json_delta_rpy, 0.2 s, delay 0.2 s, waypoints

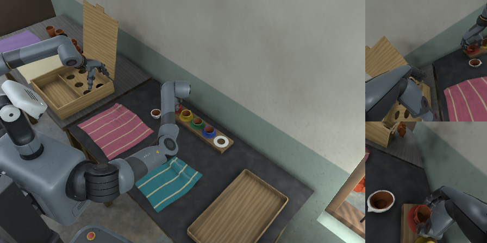R 765 -107 853, 0 0 -100, 81 59 0, 45, tips 17 17 124, 26 79 125, 6 78 125, -15 72 121. L 578 210 1037, 0 0 -100, -100 0 0, 96, tips 17 13 122, 29 -106 123, 6 -107 125, -18 -107 121. Base. Camera -239 -650 1945, 61 31 -73, 45 -89 0

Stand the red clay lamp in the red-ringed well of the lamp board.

{"right": {"position": {"x": 0.3, "y": 0.4, "z": -9.6}, "rotation": {"roll": -0.1, "pitch": 0.1, "yaw": 0.0}, "grip": 0.33, "thumb": {"thumb_x": 1.0, "thumb_y": 10.0, "thumb_z": -1.1}, "index": {"index_x": 0.1, "index_y": -5.2, "index_z": -0.4}, "middle": {"middle_x": 0.0, "middle_y": -5.1, "middle_z": -1.1}, "ring": {"ring_x": -0.2, "ring_y": 0.9, "ring_z": -0.1}}, "left": {"position": {"x": -0.2, "y": -0.2, "z": 0.2}}}
